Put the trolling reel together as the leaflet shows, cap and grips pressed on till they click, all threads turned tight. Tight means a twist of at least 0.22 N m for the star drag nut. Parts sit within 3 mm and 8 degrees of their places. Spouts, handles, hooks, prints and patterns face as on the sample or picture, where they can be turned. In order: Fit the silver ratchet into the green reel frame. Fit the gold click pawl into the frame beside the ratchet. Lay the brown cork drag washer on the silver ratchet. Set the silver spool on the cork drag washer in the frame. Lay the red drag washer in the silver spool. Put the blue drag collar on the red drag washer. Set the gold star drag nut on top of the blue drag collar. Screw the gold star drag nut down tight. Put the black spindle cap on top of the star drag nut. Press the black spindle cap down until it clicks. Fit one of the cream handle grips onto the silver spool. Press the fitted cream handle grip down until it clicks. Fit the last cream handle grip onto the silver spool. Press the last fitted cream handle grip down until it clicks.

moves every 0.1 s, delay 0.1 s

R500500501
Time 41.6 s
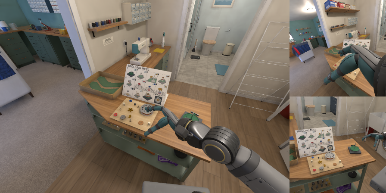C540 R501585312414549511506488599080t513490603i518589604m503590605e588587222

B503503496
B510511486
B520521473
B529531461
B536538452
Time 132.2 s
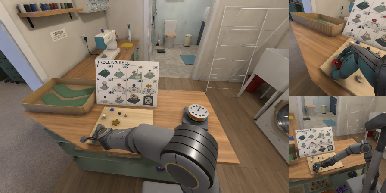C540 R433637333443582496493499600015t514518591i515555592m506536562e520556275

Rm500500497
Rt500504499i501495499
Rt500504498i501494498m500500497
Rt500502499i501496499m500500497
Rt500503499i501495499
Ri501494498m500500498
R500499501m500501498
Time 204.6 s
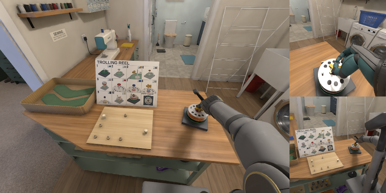C540 R576612366479582554593499536000t514529591i516544592m506536562e547550256

R500501500t500505500
R500503500t500504500
R500505501t500505500
R500506501t501502498i501497498m500500499
R500508501t502510493i503488492m500500498
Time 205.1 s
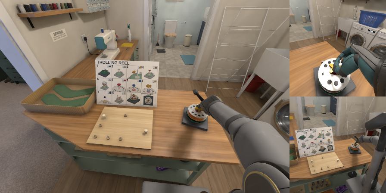C540 R576612366479582554593499536000t515534591i516543592m506536562e547549257

R500510501t503519485i505480483m500500497
R500511501499500501500t504525479i506477477m500500497
R500513501m500500497
R500514501m500500497
Rt504524480
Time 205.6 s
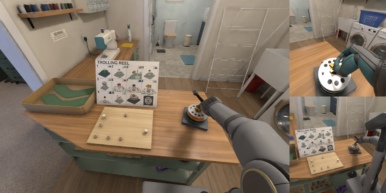C540 R577613364479581554593500537000t516535589i516542591m506537559e547549255

R499514501m500500497
hold
Rm500500498
Rm500500498
R500512501
R499498500m500501498
R496484499499499500500i506477479
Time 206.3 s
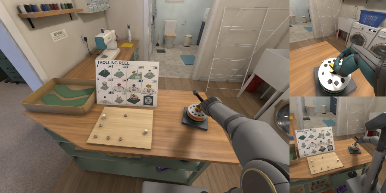C540 R576613364479581555593500537000t516535589i516542591m506537554e547549256

R482482494498494499500t502516488i504485487m500500502e513502481
R467488488495489498500t500500498i500503497m500499506
R453502483492484496500t498485501i498517500m500499508
R447511481490482495500t498483502i497518501
R444515479490482494500m499500504
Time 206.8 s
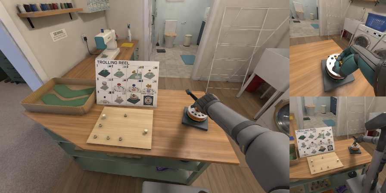C540 R565609362475585546588500547000t515533589i516547590m506536558e551550250

R443516479491482494500i499506500
R443516479491481493500t500497500i500502500e507502496
R443517480491481493500e505501501
R443517480492481492500e502499505
R443517480492481492500
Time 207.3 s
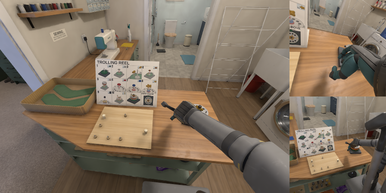C540 R536617350475594524568500573017t514518591i514561592m505536562e554551246

R443516479493481492500
R443517479493482491500
R443516479494482491500
R445516480495482491500
R452513483496484492500
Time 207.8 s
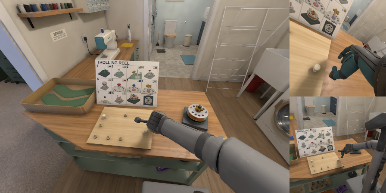C540 R509625340485599507544500590018t514518591i514561592m505536562e550550251

R462511486497488494500
R478506492498493497500
R491503497
R499500500
hold
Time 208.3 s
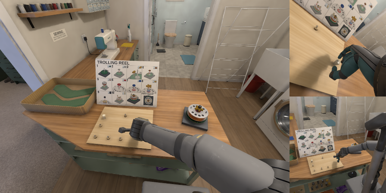C540 R496629335492600502530500595018t514518591i514561592m505536562e544549256

hold
hold
hold
R502500501
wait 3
R505502504
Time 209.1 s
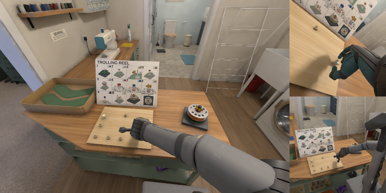C540 R497629335492600502530500595018t514518591i514561592m505536562e544549256

R510505508500499500500
R512509510
R511511509
R507512506501500500500
R504512503
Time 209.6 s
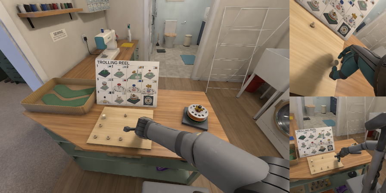C540 R500633338492600502530500596018t514518591i514561592m505536562e543549257

R502508501
R501504500
hold
Rt500503500i500497500
Rt501505500i501495500
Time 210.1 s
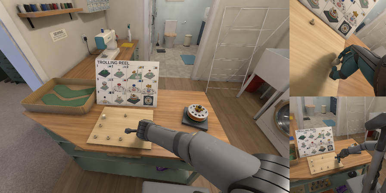C540 R501635338492600503530500596017t514518591i514561592m505536562e542549258

hold
Ri500495500
Rt500502500i500495500
Ri500495500
Rt500502500i501495500
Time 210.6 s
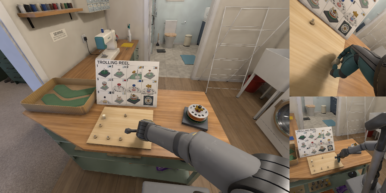C540 R501635338492600503530500596009t515523591i515554592m505536562e542549258

Rt500499499i500499499
Rt500503498i501496498m500500499
Rt501508496i502492495m501500498
Rt501511496i502490495m501500497
Rt501510496
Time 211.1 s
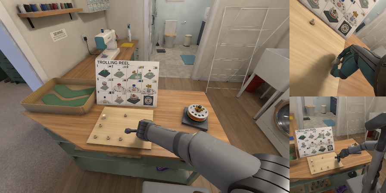C540 R501635338492600503530500596006t514525590i516551591m505536560e542549258

Rt501511496i501490495m500500497
Rt501507498i500493498
Rt501504499i500496499m500500497
hold
R501498501m500500497
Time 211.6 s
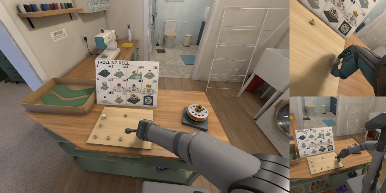C540 R501635338492600503530500596006t515525590i515551592m506536556e542549258

R501493501i501495497
R501485501
R501474501
R504465502500501500500i501495498m500501499
R517462508500504500500
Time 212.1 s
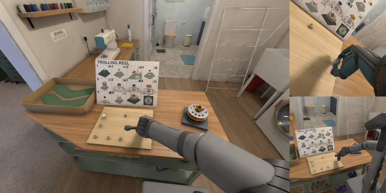C540 R501629339492600503530499595006t515525590i515551591m506536554e544549256

R531465515500507500500e516502492
R544471521499509500500
R551477524499511500500
R555480526500512500500i501494497m500501499
R556482526500512499500i501495498
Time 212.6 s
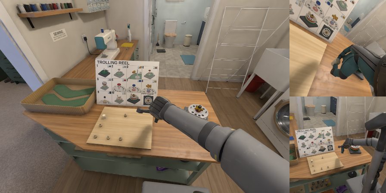C540 R515615345492600503540500592006t515525590i515551592m506537553e550550253

R556482526500512499500
R555482526500512499500t500505498i501494497
R555483526500513500500t500507497i501492496
R556485526500513500500t501505498i501493497
R557490527500513500500t501504499i501495498
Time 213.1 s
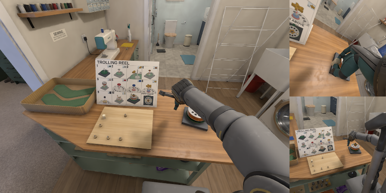C540 R544606358493600504559501581007t514525590i515551591m506538552e547550256

R556496526501512500500t501505498i501494497
R548507523501510499500t500507497i501493496
R538517518501508499500t501508497i502492496
R522524511t501509496i502491495
R510525505500502500500t501510496i502490495
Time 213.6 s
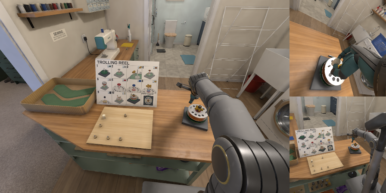C540 R566608369494600506571500570006t515525590i515551591m506538552e540550268

R502517501500501500500t501507498i501493497
Rt500504499i500495499
Ri500495498
Rt501504498
hold
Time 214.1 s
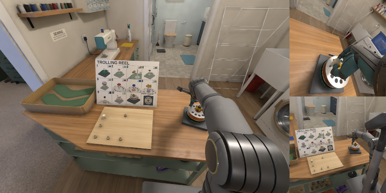C540 R567614369494600506572500569007t515525591i515551592m506538552e538551271

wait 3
R500500500
hold
hold
R501501500
R502503499
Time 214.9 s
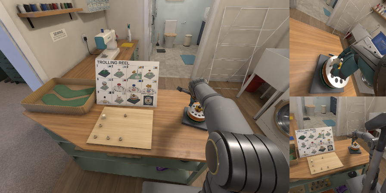C540 R567614369494600506572500569007t515525590i515551592m506538552e538551271

R502504499
R502504499
R502504499
R501504500
R501503500
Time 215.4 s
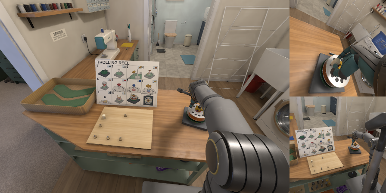C540 R568616369494600506572500569007t515525590i515551592m506538552e538551271

R500504500
R500504500
R500505500
R501505501
R501506500
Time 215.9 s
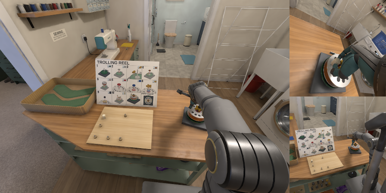C540 R567618369494600506572500569007t515525590i515551592m506538552e538551271

R500505500
R500503500
hold
hold
Rt500502500i501497499
R501499500t500500501i500499500
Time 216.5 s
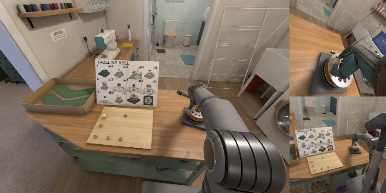C540 R568619369494600506572500569007t515525590i515551591m506538552e538551272

Rt500499500i500501500
Rt500498499i500502500
Rt500498499i500502499
Rt500497500i500503500
Ri499503500
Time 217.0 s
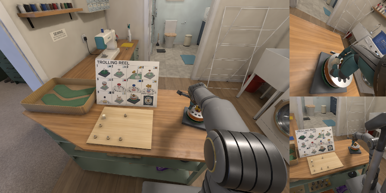C540 R568619369494600506572500569010t515523590i515553592m506538552e538551272

Rt499499500i499503500m500499504
Rt499501500m500499505
R500496501t499501500m500500505
R499492501i500501500m500500505
R499489501m500500505
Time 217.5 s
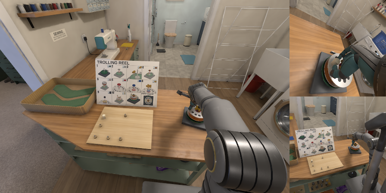C540 R568619369494600506572500569013t514521591i514557591m506537557e538551272

R499489501t500503500i500497500m500499504
R500492501t500505500i500495500
R500495501
Ri500495500
Rt500502500i500495500
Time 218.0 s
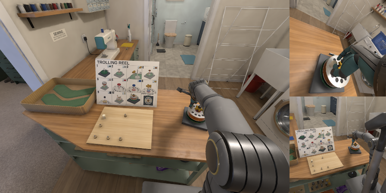C540 R567615369494600506572500569008t514525591i515554592m506536562e538551271

R501501500i500495500
Rt500502500i500495500
Rt500502500i500495500
Rt500503500i501495500
Rt500504500
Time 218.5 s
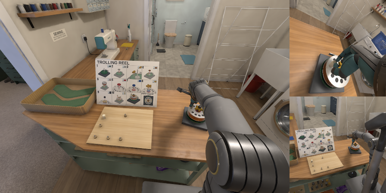C540 R567615369494600506572500569001t514528591i515546592m506536562e538551271

Rt500504500
R500502500t500505500
R500504500t500504500
R500506500t500505499i500499499
R500507501t501507495i501492494m500500499
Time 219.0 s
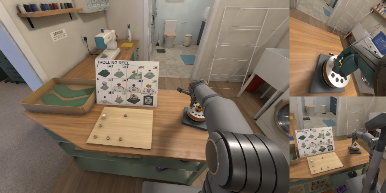C540 R567615369494600506572500569000t514533591i516543592m506536562e538551271

R500509501t503516488i504483486m500500498
R500510500t505524480i505476478m500500497
R500512500t505525480i505476478m500500497
R500513500t506524481m500500497
Rm500500497
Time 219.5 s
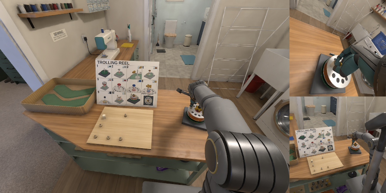C540 R568616367494600507572499569000t514535589i517542590m506536559e539551269

hold
Ri506477479m500500497
hold
Rm500500498
R501510500m500501498
R500497500499500500500
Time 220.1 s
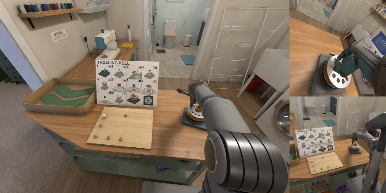C540 R568616367494600507572499569000t514535589i516542590m506537554e539551270

R498483500500500500500t506523481i506478479
R486476499502497501500t504515488i504485487m500500502
R471478497503495502500t502499498i500504497m500497504
R456491497503492503500t500485501i498517500m500499505
R446502496503490504500t500483502i497519501m500500504
